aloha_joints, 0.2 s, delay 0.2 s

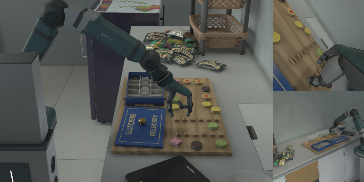R joints 95 23 100 20 -14, 14 -594 83, -14 0 -99, 10 -99 -1, 28, tips 15 17 125, 15 77 125, 6 44 74. Torso joints 535. Base. Camera -1228 -470 783, 90 3 -44, 2 -100 -1
[1.660, 0.397, 1.743, 0.358, -0.237, 0.29, 0.015, 0.017, 0.125, 0.015, 0.077, 0.125, 0.006, 0.044, 0.074, 0.535, 0.000, 0.000, 0.000]

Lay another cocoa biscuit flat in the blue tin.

[1.796, 0.531, 1.543, 0.400, -0.302, 0.29, 0.016, 0.017, 0.125, 0.015, 0.077, 0.125, 0.006, 0.044, 0.074, 0.535, 0.000, 0.000, 0.000]
